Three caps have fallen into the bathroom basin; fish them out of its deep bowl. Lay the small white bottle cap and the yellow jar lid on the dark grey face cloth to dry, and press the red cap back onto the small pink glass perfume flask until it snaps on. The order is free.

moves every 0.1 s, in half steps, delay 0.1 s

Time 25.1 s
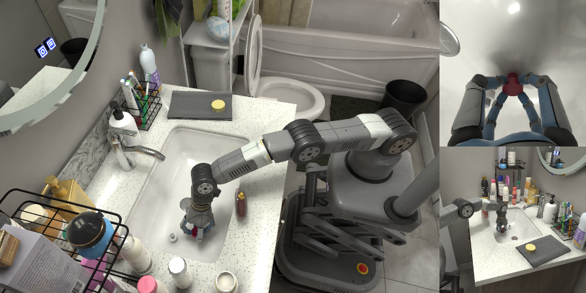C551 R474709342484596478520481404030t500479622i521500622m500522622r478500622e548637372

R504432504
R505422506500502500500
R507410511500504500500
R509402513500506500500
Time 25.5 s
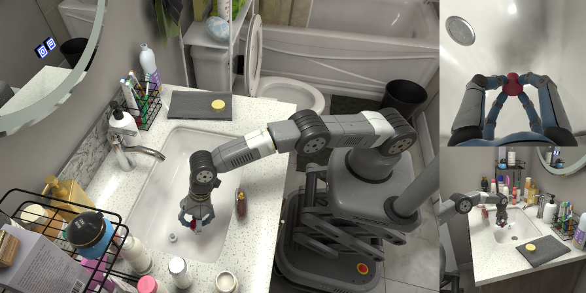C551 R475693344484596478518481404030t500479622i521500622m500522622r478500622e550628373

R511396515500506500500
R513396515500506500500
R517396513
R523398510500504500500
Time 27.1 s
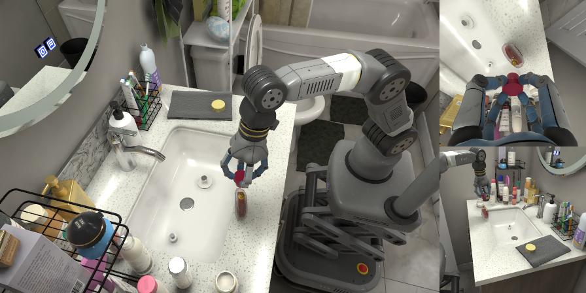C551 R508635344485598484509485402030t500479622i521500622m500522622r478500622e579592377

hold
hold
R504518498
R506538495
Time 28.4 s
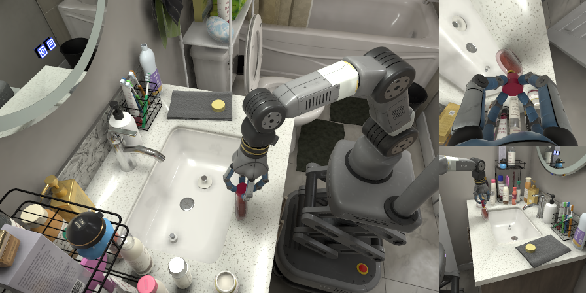C551 R508647342486598484509485402030t500479622i521500622m500522622r478500622e581591377

R500498506
R500498506
hold
hold
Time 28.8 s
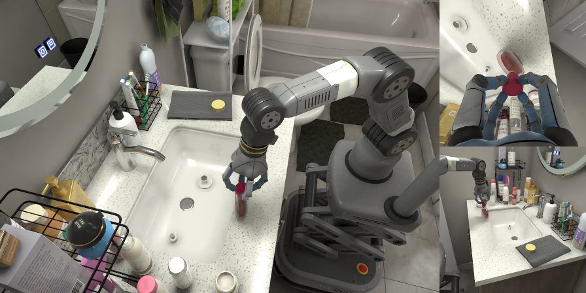C551 R508647343486598483509485402030t500479622i521500622m500522622r478500622e580591377

hold
R502500502
R502504502
R502508502
R502508502
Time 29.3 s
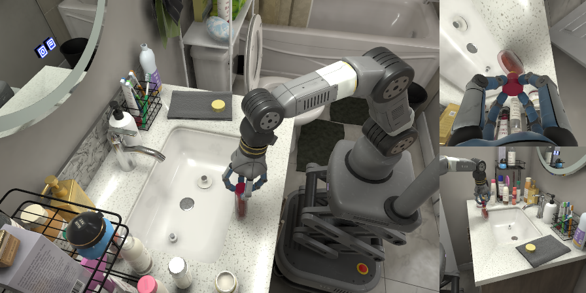C551 R507648343486598484509485402030t500479622i521500622m500522622r478500622e580591377

R502508502
R504508500
R504506500
R502510500
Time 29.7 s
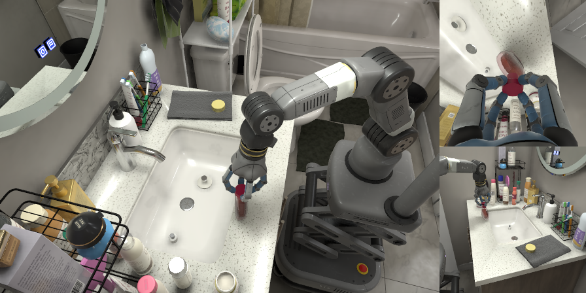C551 R508650343485597483509485402030t500479622i521500622m500522622r478500622e580591377

R502514500
R502516502
R500498500500500500500
hold
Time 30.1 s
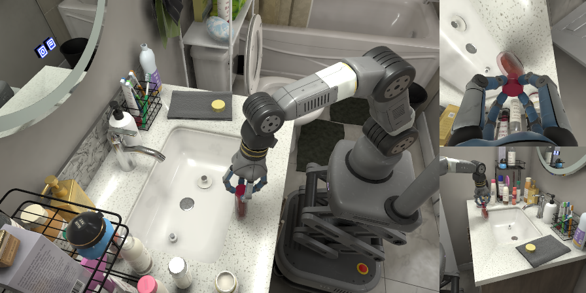C551 R508650343485597483509485402030t500479622i521500622m500522622r478500622e580591377

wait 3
R502500502
hold
R502498502
Rt500515493i478500489m500478489r523500489
Rt500505498i492500497m500492497r508500497
Rt500499500i501500500m500501500r499500500
Rt500497500i503500500m500503500r497500500
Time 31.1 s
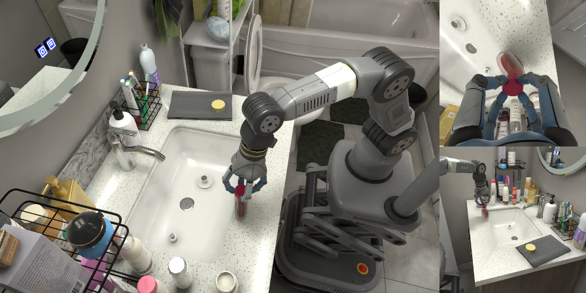C551 R507650343485597483509484402032t500478622i522500623m500523622r477500623e580591377

Rt500495500i504500500m500504500r496500500
Rt500490500i510500500m500509500r491500500
Rt500492501m500509501
Rm500506501
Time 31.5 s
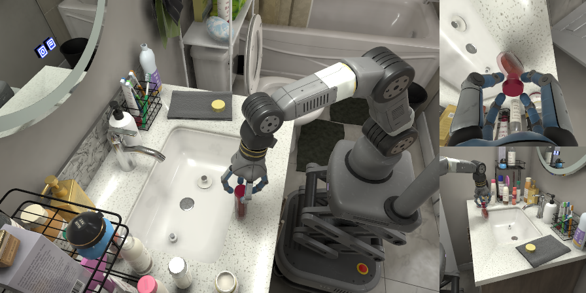C551 R507650343485597483509485402048t500469622i530500623m500530622r470500623e580591377

hold
hold
R504474500
R502452502
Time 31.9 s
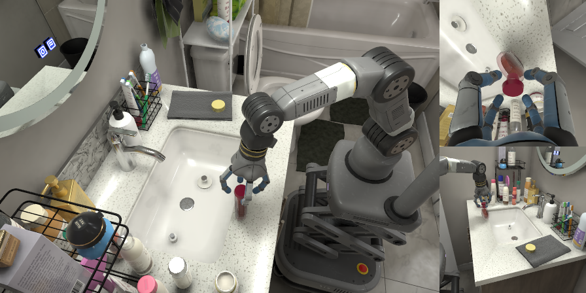C551 R507648343485597483509485402052t500467623i533500623m500533623r467500623e581591377

R492438505500500502500
R477436508498502504500t500503500i496500500m500496500r504500500
R449454516494504505500
R422480524491506507500t500501500i500500501m500499500r500500501
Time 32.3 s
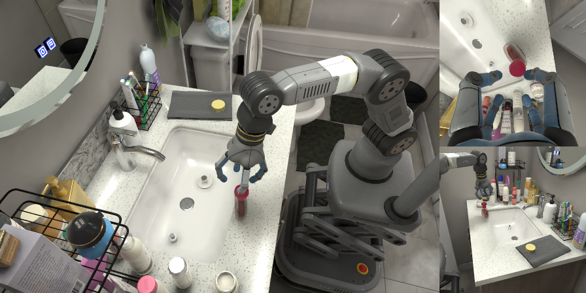C551 R502636345482597482508483402048t500470623i531500623m500530623r469500623e576594377

R414516527491506509500t500506498i492500498m500491497r508500498
R420548524491506511500t500501500i500500501m500499500r501500500
R432568517491504511500t500506499i492500498m500492498r508500498
R443578509491504509500t500498501i502500501m500503501r498500501
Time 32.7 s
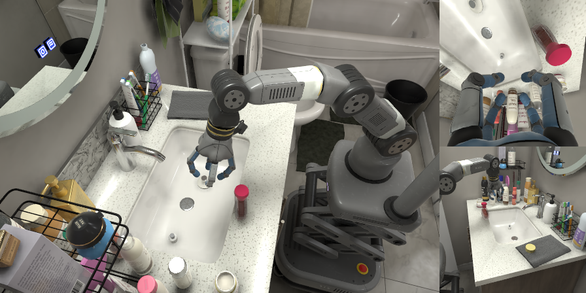C551 R484645349475594476505477403040t500473622i528500623m500526622r473500622e564604378

R452586504491506509500m500503501
R456592498491506509500i503500501
R460592495491506511500
R463594491491506511500
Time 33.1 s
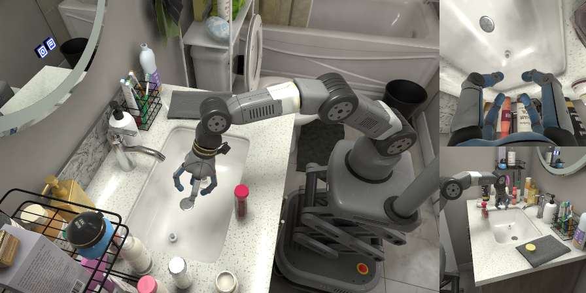C551 R473665349468590471503471404044t500471623i529500623m500529623r471500623e559610379

R465594489491506509500
R467594485491506509500
R469594483491504509500
R471592482491504509500
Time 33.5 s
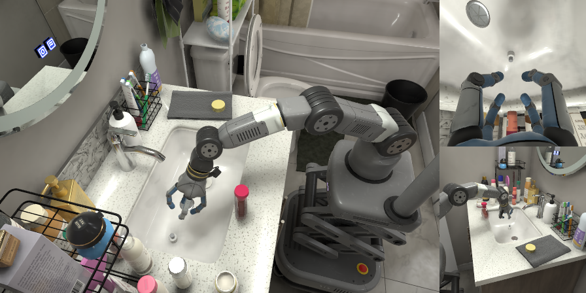C551 R465685346462586467501465406045t500471623i529500623m500529623r471500623e552620378

R473584482491504509500
R479570482493504507500
R485552487494504505500
R491534491496502506500
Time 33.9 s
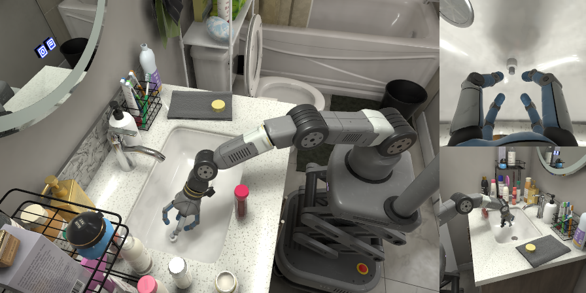C551 R460701342457583464500460408045t500471623i529500623m500529623r471500623e548632376

R496516496
hold
hold
hold
R496514500
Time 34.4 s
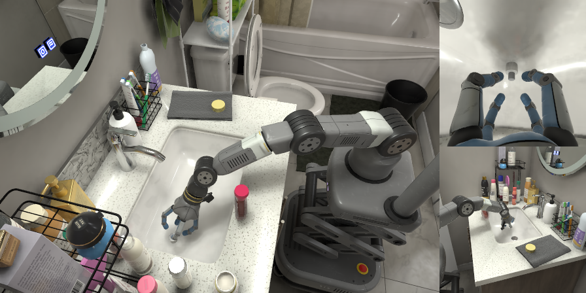C551 R459704341455582463501459409045t500471623i529500623m500529623r471500623e548634376

R490530495
R491532493
R493526493
R492522495
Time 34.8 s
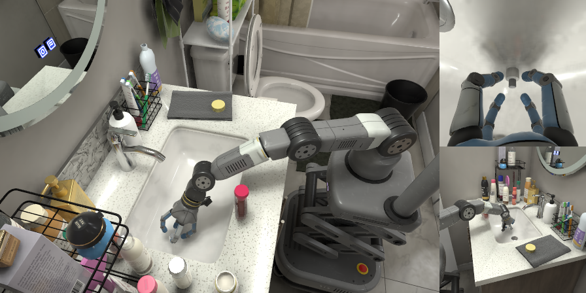C551 R457710340455582463501459409045t500471623i529500623m500529623r471500623e546643375

R494518496
R498510498
hold
hold
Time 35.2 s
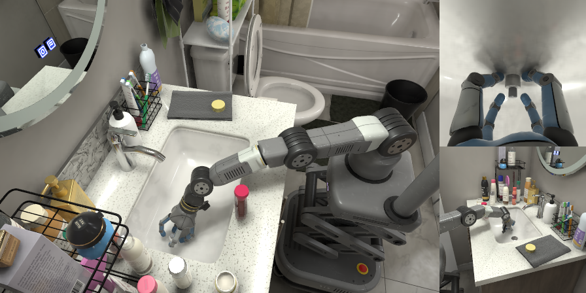C551 R455713339455582463501459409044t500472623i529500623m500529623r471500623e546649375

R504502502t500504500i495500500m500495500r505500500
hold
R506502502m500495500r505500500
R504502502i497500499m500497499r503500499
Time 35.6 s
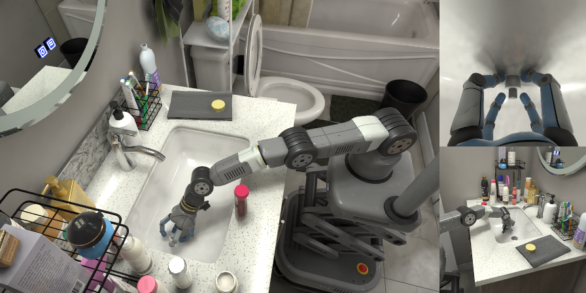C551 R456714340455582464501460409036t500476622i525500623m500525623r475500623e546648375

R504500502t500505499i491500497m500491497r509500497
Rt500509497i486500494m500485494r515500494
Rt500509497i485500494m500485494r515500494
Rt500505498i492500497m500492497r508500497
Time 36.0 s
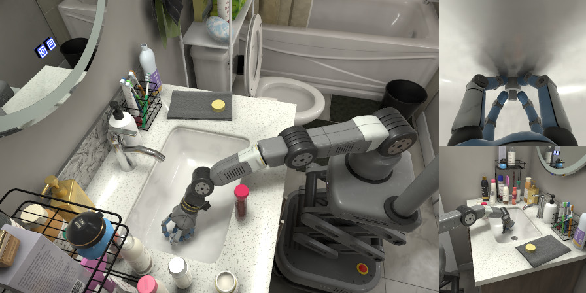C551 R456714340455582463501459409023t500482621i518500621m500517621r482500621e546648375

Rt500501500i496500499m500498500r503500499
Rt500502500i495500499
Rt500503499i494500498m500498500r503500499
R502502500t500506498i491500497m500496499r505500499
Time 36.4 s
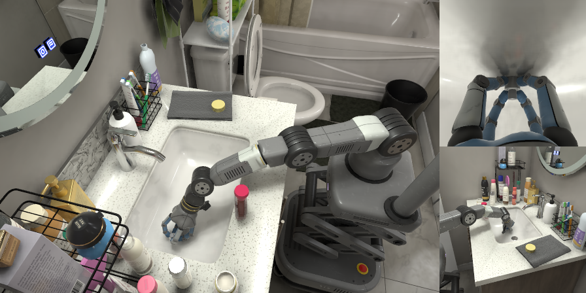C551 R456714340455581463501459409021t500481622i518500621m500516620r484500620e546648375

Rt500507497i490500496m500494498r507500498
Rt500508497i488499495m500493498r509499497
Ri487499494m501491497r510499496
Rt500509496i486499493m501490496r511499495
Ri485499493m501490496r511499495
Ri485499493m501490496r511499495
Ri485499493m501490496r511499495
hold
R504502502i485499492m501491496r511499495
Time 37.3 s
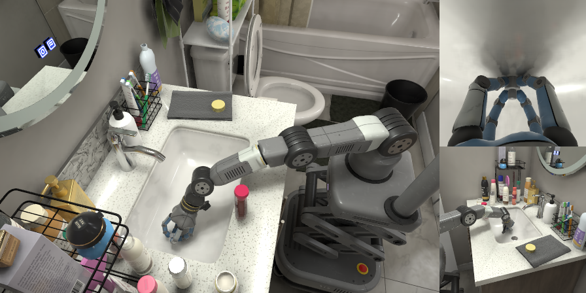C551 R456714340455581463501459409020t500482622i517500622m500515621r484500621e546648375

R513502509i485499492m501491496r511499495
R523500518i485499492m501491496r511499495
R534500525i485499492m501491496r511499495
R538500529i485499492m501491496r511499495
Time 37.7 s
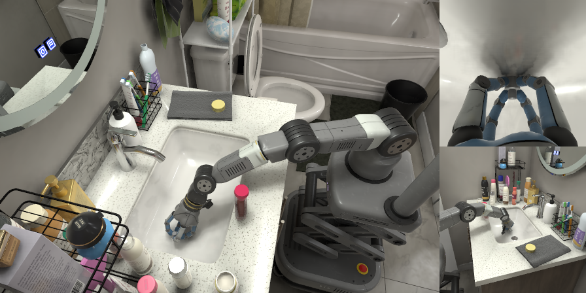C551 R459714343455581463501459409020t500483622i517500622m500515621r484500621e546639376

R538500531i485499492m502491496r511499495
R538500529500500498500i485498492m502491496r511498495
R532500525i485498492m502491496r511498495
R524500520i485498492m502491496r511498495
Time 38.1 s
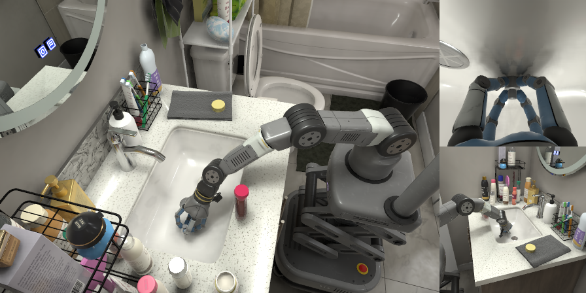C551 R466714348455581463500459409019t500483622i517500622m500515621r484500621e548629379

R515500511i485498492m502491496r511498495
R508500505i485498492m502491496r511498495
Ri485498492m502491496r511498495
R504500502i485498492m502491496r511498495
Rt500506497i488498494m502493497r508498496
R504498502t500502499i496499498m501498499r503499499
R502496500t500499500i501500500m500501500r499500500
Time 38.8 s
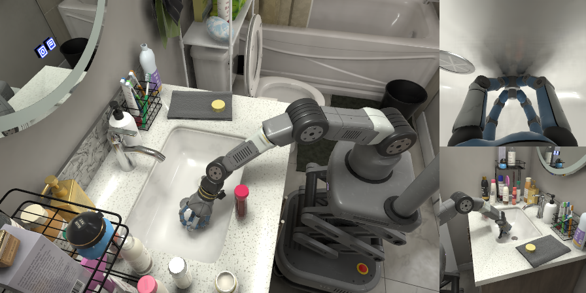C551 R468714349455581463500459409020t500482622i517500622m500515621r484500621e549627380

Rt500497500i503500500m500503500r497500500
R502494500t500495500i505500500m500505500r494500500
R500492498507500493500t500493500i508500500m500510501r491500501
R498490498513500483500t500494501i507500501m500509502
